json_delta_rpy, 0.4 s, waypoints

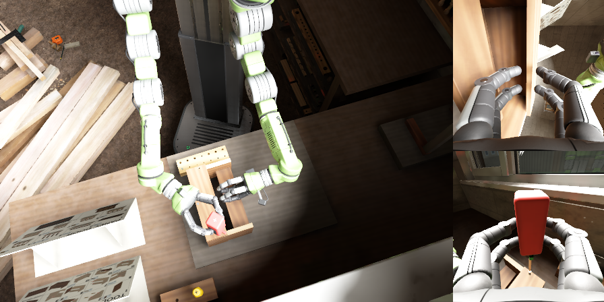R 701 232 1147, 39 91 -13, 92 -39 2, 35, tips 19 -22 144, 18 28 147, -18 29 147, -18 -22 144. L 565 218 975, 51 -83 -24, 12 -21 97, 23, tips 19 19 147, 18 -20 146, -18 -19 146, -18 19 147. Base. Camera 888 334 2208, -37 -11 -92, -24 97 -2

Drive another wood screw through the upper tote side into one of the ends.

{"right": {"position": {"x": 0.2, "y": 0.9, "z": -22.1}, "rotation": {"roll": -1.1, "pitch": 1.6, "yaw": -0.2}, "grip": 0.16, "thumb": {"thumb_x": -0.5, "thumb_y": 36.9, "thumb_z": -20.4}, "index": {"index_x": 0.0, "index_y": -54.9, "index_z": -35.9}, "middle": {"middle_x": 0.0, "middle_y": -54.8, "middle_z": -35.0}, "ring": {"ring_x": 0.0, "ring_y": 47.2, "ring_z": -30.0}}, "left": {"position": {"x": 1.8, "y": 1.0, "z": -1.0}, "rotation": {"roll": -0.1, "pitch": 0.1, "yaw": 0.0}, "thumb": {"thumb_x": 0.0, "thumb_y": 0.2, "thumb_z": 0.0}, "index": {"index_x": 0.0, "index_y": -0.2, "index_z": 0.3}, "middle": {"middle_x": 0.0, "middle_y": -0.3, "middle_z": 0.3}, "ring": {"ring_x": 0.0, "ring_y": 0.1, "ring_z": 0.0}}}
